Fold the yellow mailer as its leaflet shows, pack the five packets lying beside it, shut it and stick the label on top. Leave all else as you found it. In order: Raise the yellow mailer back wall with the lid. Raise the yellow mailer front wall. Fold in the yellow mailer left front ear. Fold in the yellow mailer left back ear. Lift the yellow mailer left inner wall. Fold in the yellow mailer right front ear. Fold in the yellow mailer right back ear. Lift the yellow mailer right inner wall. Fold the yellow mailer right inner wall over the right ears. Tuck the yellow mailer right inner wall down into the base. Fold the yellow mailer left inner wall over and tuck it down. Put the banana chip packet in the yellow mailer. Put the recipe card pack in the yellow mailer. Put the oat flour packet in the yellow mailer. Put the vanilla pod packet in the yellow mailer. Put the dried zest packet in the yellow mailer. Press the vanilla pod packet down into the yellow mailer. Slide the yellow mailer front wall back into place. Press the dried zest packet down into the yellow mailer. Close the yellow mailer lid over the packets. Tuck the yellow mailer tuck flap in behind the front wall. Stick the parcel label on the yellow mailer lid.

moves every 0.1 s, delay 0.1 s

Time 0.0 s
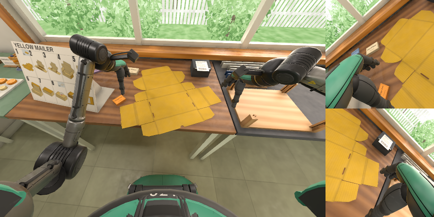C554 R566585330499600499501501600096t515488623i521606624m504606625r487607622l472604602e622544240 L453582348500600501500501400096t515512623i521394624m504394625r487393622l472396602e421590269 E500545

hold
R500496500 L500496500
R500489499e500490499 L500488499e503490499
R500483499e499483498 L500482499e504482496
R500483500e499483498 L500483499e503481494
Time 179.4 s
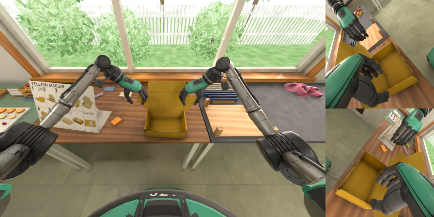C547 R531599352500600501400500506039t515520625i521574625m504574625r487575622l473576609e582580280 L463598353502600501400502504042t515482624i521425625m504425626r488425621l472422610e405572285 E500545

L501497500499500500500e505496499
L500500500
R500501500
hold
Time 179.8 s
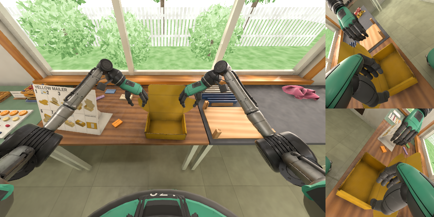C547 R531601352500600499400500506039t515520625i521574625m504574625r487575622l473576609e582579280 L464600354502600499400502504042t515482624i521425625m504425626r488425621l472422610e406573285 E500545

hold
R518486484t500496500i500504500m500503500r500503500l500504500 L494500497500491500500
R536475469500502500500t500491500i500509500m500509500r500509500l500507500 L488502494500482500500
R547473466501508500500t500486500i500514500m500514500r500514500l500512500 L485502492500479500500
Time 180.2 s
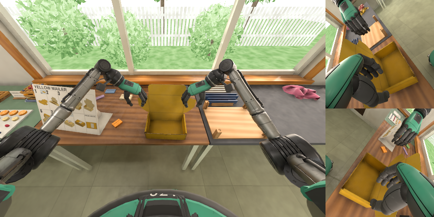C547 R537597348500600500400500507043t515518625i521576625m504576625r487576622l473578609e585579278 L462601353502600499400502495042t515482624i521425625m504425626r488425621l472422610e405573283 E500545

R552477471500515500500t500483500i500517500m500517500r500517500l500513499 L485501493500479501500
R556482480499524500500t500484500i500515500m500515500r500515500l500512497 L486502494500479501500
R559487487499531500500l500508497 L486503495500479500500
R560489490499535499500l499506498e525495458 L485503495500478500500
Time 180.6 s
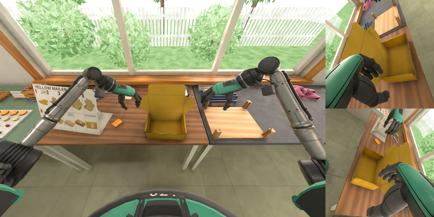C547 R559589337499600500406499534082t515498625i521596626m504595626r487596622l473594607e600578263 L455602351502600500407502463042t515482624i521425625m504425626r488425621l472422610e396576275 E500545

R560490491500536499500e518496460 L484503494500478500500
R560490490500535499500e513498464 L484502494500479500500
R560490490500535499500 L485503494500479501500
R560490491500536499500 L485503494500479501500
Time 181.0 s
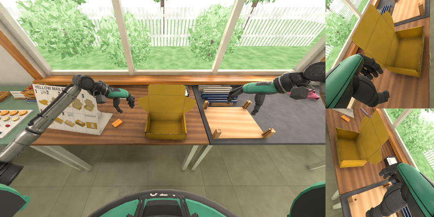C547 R585585332500600501436499577087t515496625i521598626m504598625r487598622l472597606e609577245 L448603348501600501424502435042t515482624i521425625m504425626r488425621l472422610e389576265 E500545

R560490492499536499500 L485502495500479500500
R560491491499536500500 L485503495499479500500
R561491491500536499500 L485503495499479501500
R560490491500536499500 L485503494500479501500
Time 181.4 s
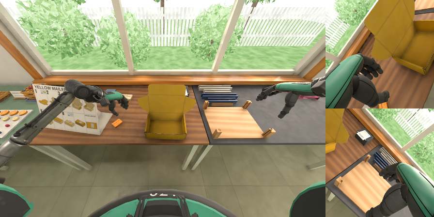C547 R611581328499600501485499599087t515496625i521598626m504598625r487598622l472597606e610577235 L442604346501600501448501414042t515482624i521425625m504425626r488425621l472422610e385576257 E500545

R560490491499536499500 L485503494500479501500
R560491491499536499500 L485503494499478501500e500504490
R556491491500534499500 L487503495499480500500
R535494495500522499500 L492502497500488500500
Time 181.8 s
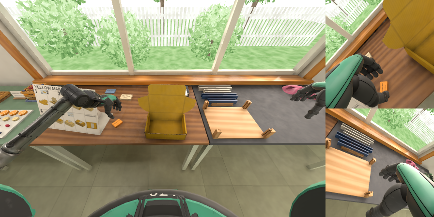C547 R634577325499600501532500595087t515496625i521598626m504598625r487598622l472597606e611575234 L436605344500600501475501403042t515482624i521425625m504425626r488425621l472422610e383576252 E500545

R512498498
R501500500
hold
hold
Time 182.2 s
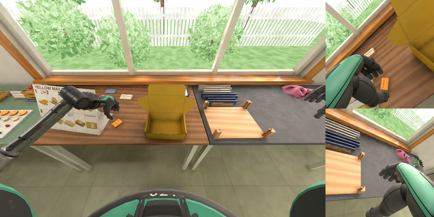C547 R643576323500600501549499587087t515496625i521598626m504598625r487598622l472597606e612574234 L434606343500600501485501401042t515482624i521425625m504425626r488425621l472422610e383577250 E500545

hold
Re503496497
R501500500e508488490
Re511481485
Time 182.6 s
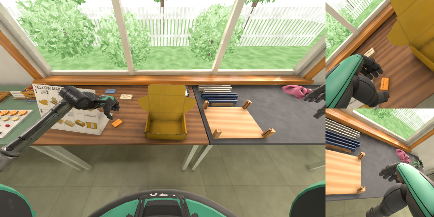C547 R643576323500600501549499587087t515496625i521598626m504598625r487598622l472597606e613573233 L434606343500600501485501401042t515482624i521425625m504425626r488425621l472422610e383577251 E500545

Re511478484
Re510478486
R500499500e509479487
Re508479489
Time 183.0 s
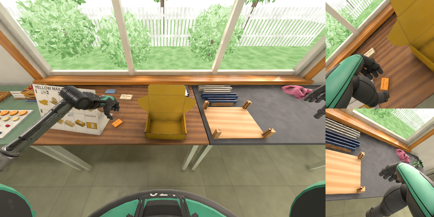C547 R643576323500600500549500587087t515496625i521598626m504598625r487598622l472597606e617564227 L434606343500600501485501401042t515482624i521425625m504425626r488425621l472422610e383577251 E500545

Re506481490
Re504486493
hold
hold
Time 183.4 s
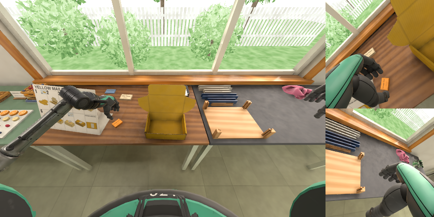C547 R643576323500600500549500587087t515496625i521598626m504598625r487598622l472597606e620556223 L434606343500600501485501401042t515482624i521425625m504425626r488425621l472422610e383577251 E500545

L500499500
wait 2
B501501503
B505505511
R499499501500500499500 B511511523
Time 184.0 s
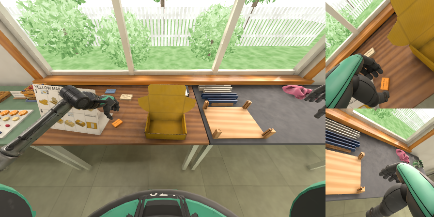C547 R643576323500600500549500587087t515496625i521598626m504598625r487598622l472597606e620556223 L434606343500600501485501401042t515482624i521425625m504425626r488425621l472422610e383577251 E500545

B517517536
B522523547
B525528556
B528531564
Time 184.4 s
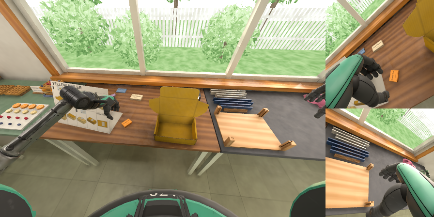C547 R643576324500600501549499587087t515496625i521598626m504598625r487598622l472597606e619556223 L434605343500600501485501401042t515482624i521425625m504425626r488425621l472422610e382577251 E500545

B531534571
B533536575
B533537576
B533537576
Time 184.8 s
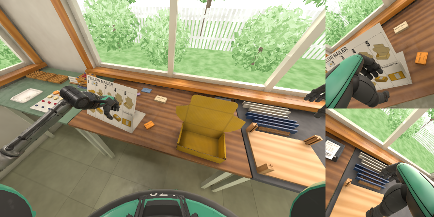C547 R643576323500600500549499587087t515496625i521598626m504598625r487598622l472597606e619556223 L434606343500600501485501401042t515482624i521425625m504425626r488425621l472422610e382577251 E500545

B532536574
B530533568
B528530561
B524525553
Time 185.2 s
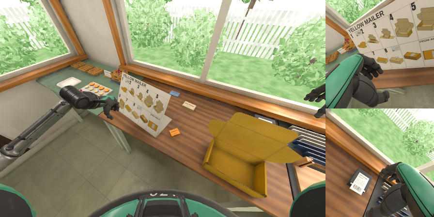C547 R643576323501600500549500587087t515496625i521598626m504598625r487598622l472597606e620556222 L434606343500600500485500401042t515482624i521425625m504425626r488425621l472422610e383577250 E500545

B519520543
B514515531
B509509518
R502500497 B503503507
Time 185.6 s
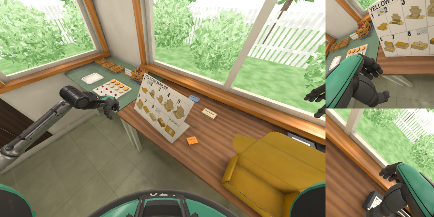C547 R643575323501600500549500587087t515496625i521598626m504598625r487598622l472597606e621556222 L434606343501600500485500401042t515482624i521425625m504425626r488425621l472422610e383577250 E500545

B501500502
B501500502
B503500503
B504500505
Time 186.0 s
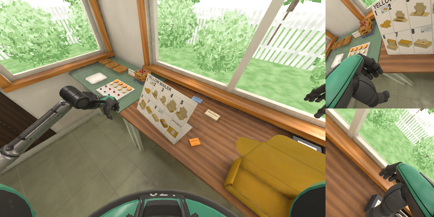C547 R643576323500600501549499587087t515496625i521598626m504598625r487598622l472597606e619556223 L434605343500600501485501401042t515482624i521425625m504425626r488425621l472422610e382577251 E500545

B504500507
B505501508
B506501509
B507500511
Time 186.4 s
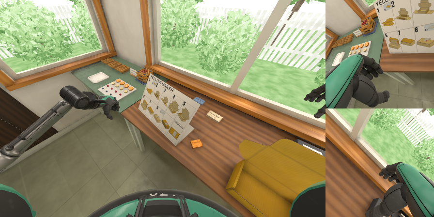C547 R643576323501600500549499587087t515496625i521598626m504598625r487598622l472597606e620556223 L434606343500600501485501401042t515482624i521425625m504425626r488425621l472422610e383577250 E500545

B508500512
B509501513
B509501514
B509501515
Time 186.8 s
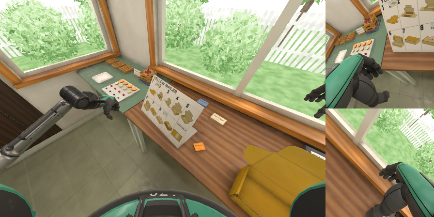C547 R643576323500600500549499587087t515496625i521598626m504598625r487598622l472597606e620556223 L434606343500600501485501401042t515482624i521425625m504425626r488425621l472422610e382577251 E500545

B510501515
B510501515
B510501516
B511501517
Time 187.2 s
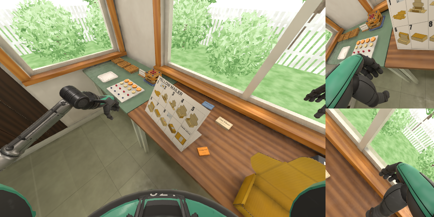C547 R643576323500600500549499587087t515496625i521598626m504598625r487598622l472597606e620556224 L434606343500600501485501401042t515482624i521425625m504425626r488425621l472422610e383577251 E500545

B511501517
B511501516
B510501516
B510501516
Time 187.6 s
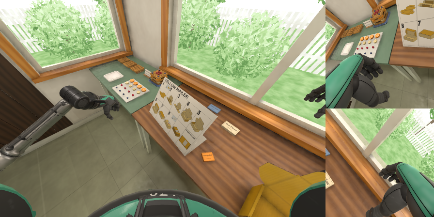C547 R643576323500600500549499587087t515496625i521598626m504598625r487598622l472597606e620556223 L434606343500600501485501401042t515482624i521425625m504425626r488425621l472422610e383577250 E500545

B510501515
B510500514
B509500514
B508501513
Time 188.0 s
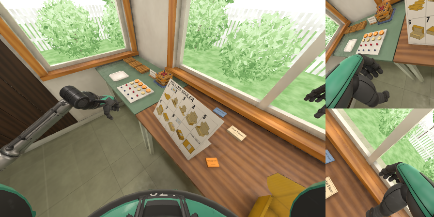C547 R643576323501600500549499587087t515496625i521598626m504598625r487598622l472597606e620556223 L434606343500600501485501401042t515482624i521425625m504425626r488425621l472422610e383577251 E500545

B507501512
B507501511
B506500509
B505500508
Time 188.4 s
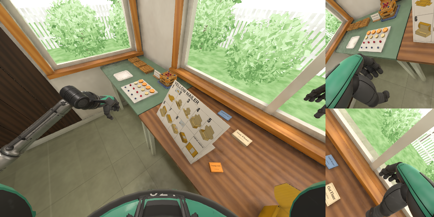C547 R643576323500600500549499587087t515496625i521598626m504598625r487598622l472597606e620556223 L434606343500600501485501401042t515482624i521425625m504425626r488425621l472422610e383577251 E500545

B505500507
B504501505
B502500503
B501500502
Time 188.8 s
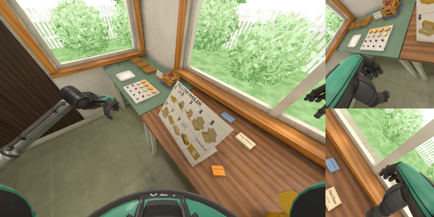C547 R643576323500600500549500587087t515496625i521598626m504598625r487598622l472597606e620556223 L434606343500600501485501401042t515482624i521425625m504425626r488425621l472422610e382577250 E500545

hold
hold
hold
hold
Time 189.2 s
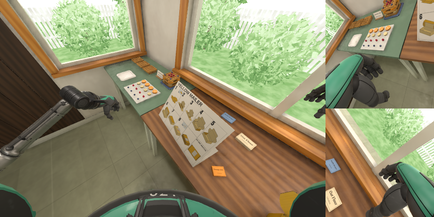C547 R643576323500600500549499587087t515496625i521598626m504598625r487598622l472597606e620556223 L434606343500600501485501401042t515482624i521425625m504425626r488425621l472422610e383577251 E500545

hold
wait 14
B500500502
B500501513
B501501530
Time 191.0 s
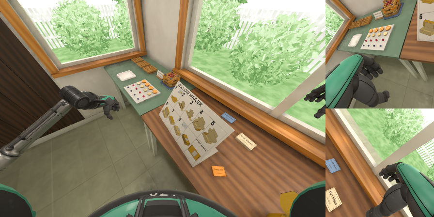C547 R643576323500600500549499587087t515496625i521598626m504598625r487598622l472597606e620556223 L434606343500600501485501401042t515482624i521425625m504425626r488425621l472422610e383577251 E500545

B501502546
B501502556
B502503561
B502503560
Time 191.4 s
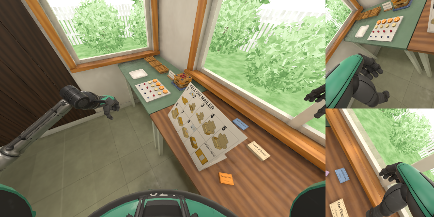C547 R643576323500600500549499587087t515496625i521598626m504598625r487598622l472597606e620556223 L434606343500600501485501401042t515482624i521425625m504425626r488425621l472422610e383577251 E500545

B501502552
B500501538
B501501520
B503501508
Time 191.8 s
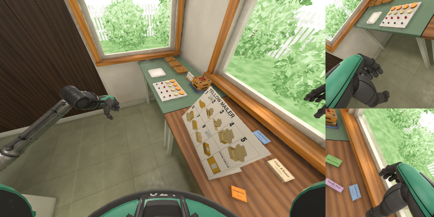C547 R643576323501600500549500587087t515496625i521598626m504598625r487598622l472597606e620556222 L434606343500600501485501401042t515482624i521425625m504425626r488425621l472422610e383577250 E500545

B510501507
B518501512
B526502518
B532502523
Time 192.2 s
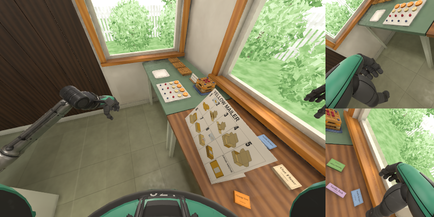C547 R643575324500600501549499587087t515496625i521598626m504598625r487598622l472597606e620556224 L434605343500600501485501401042t515482624i521425625m504425626r488425621l472422610e383577252 E500545

B537503525
B538503527
B537503527
B535503525
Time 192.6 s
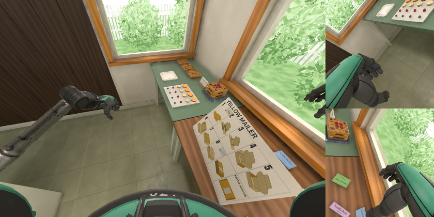C547 R643576323500600500549500587087t515496625i521598626m504598625r487598622l472597606e620556222 L434606343500600501485501401042t515482624i521425625m504425626r488425621l472422610e383577250 E500545

B531503522
B525502518
B517501512
B508500506
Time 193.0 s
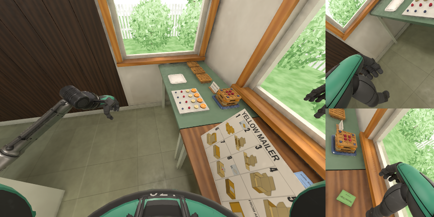C547 R643576323501600500549500587087t515496625i521598626m504598625r487598622l472597606e620556222 L434606343500600500485500401042t515482624i521425625m504425626r488425621l472422610e383577250 E500545

hold
hold
hold
hold
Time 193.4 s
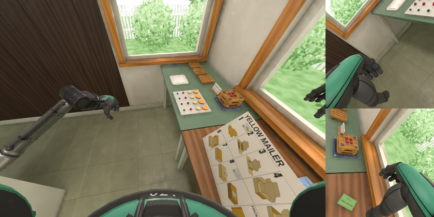C547 R643576323500600500549499587087t515496625i521598626m504598625r487598622l472597606e620556223 L434606343500600501485501401042t515482624i521425625m504425626r488425621l472422610e383577251 E500545

hold
hold
hold
hold
